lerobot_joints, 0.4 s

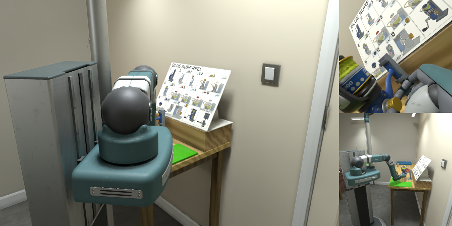R joints -96 82 80 -68 89, -44 716 895, -68 73 -6, 74 68 -2, 8, tips 17 30 107, 18 62 108, 7 45 63. Torso joints 727. Base. Camera 225 -571 1391, -11 95 -30, 99 12 0
{"j1.pos": -95.5, "j2.pos": 81.9, "j3.pos": 79.8, "j4.pos": -68.0, "j5.pos": 88.8, "grip.pos": 8, "thumb_x.pos": 17.5, "thumb_y.pos": 30.4, "thumb_z.pos": 106.8, "index_x.pos": 18.1, "index_y.pos": 61.6, "index_z.pos": 107.7, "middle_x.pos": 6.7, "middle_y.pos": 44.8, "middle_z.pos": 63.0, "t1.pos": 727.3, "forward.pos": 0.0, "left.pos": 0.0, "turn_left.pos": 0.0}

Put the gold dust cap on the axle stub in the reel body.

{"j1.pos": -95.6, "j2.pos": 81.9, "j3.pos": 79.7, "j4.pos": -68.0, "j5.pos": 88.8, "grip.pos": 12, "thumb_x.pos": 17.5, "thumb_y.pos": 26.8, "thumb_z.pos": 107.3, "index_x.pos": 18.1, "index_y.pos": 64.7, "index_z.pos": 107.8, "middle_x.pos": 6.7, "middle_y.pos": 44.8, "middle_z.pos": 62.9, "t1.pos": 727.3, "forward.pos": 0.2, "left.pos": 0.0, "turn_left.pos": 0.0}
